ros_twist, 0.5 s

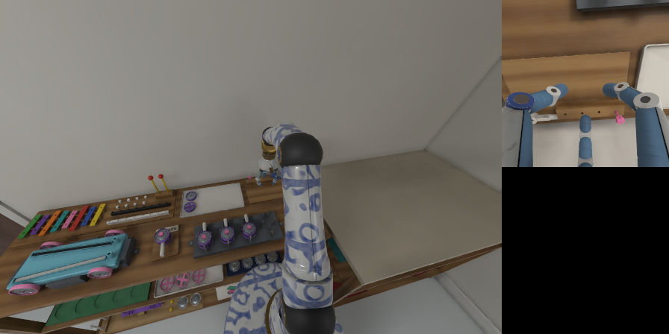R 578 -73 880, -2 2 -100, 55 83 1, 56, tips 0 -36 147, 32 18 147, -31 18 147. Base. Camera 22 133 1486, 73 -17 -66, -22 -98 0

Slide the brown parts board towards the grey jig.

twist: {linear: {x: 0.116, y: -0.074, z: -0.059}, angular: {x: 0.00, y: -0.01, z: 0.13}}
gripper: {position: 0.056}
thumb: {thumb_x: 0.000, thumb_y: 0.000, thumb_z: 0.000}
index: {index_x: 0.000, index_y: 0.000, index_z: 0.000}
middle: {middle_x: 0.000, middle_y: 0.000, middle_z: 0.000}
cmd_vel: {linear: {x: 0.000, y: 0.000}, angular: {z: 0.000}}
